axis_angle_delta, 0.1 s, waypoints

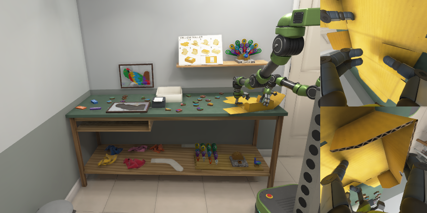R 573 -28 41, -20 40 -89, -92 23 31, 120, tips 0 -69 146, 12 68 146, -12 68 147. L 707 58 29, 10 -66 -75, 5 75 -66, 41, tips 0 29 129, 12 -30 130, -12 -30 131. Base. Camera -1051 1170 703, 93 -17 -33, -20 -98 -4

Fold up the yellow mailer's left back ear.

right position: -0.5 0.1 -1.4; rotation: 0.22 0.97 0.10 3.3; gripper: 11.8; thumb: 0.0 0.2 0.1; index: 0.0 0.0 0.0; middle: 0.0 -0.2 0.1
left position: 0.0 2.8 2.9; rotation: -0.98 0.04 -0.19 0.5; gripper: 4.6; thumb: 0.0 0.4 0.1; index: 0.0 0.1 0.0; middle: 0.0 0.0 0.0
base: 0.0 0.0 0.0
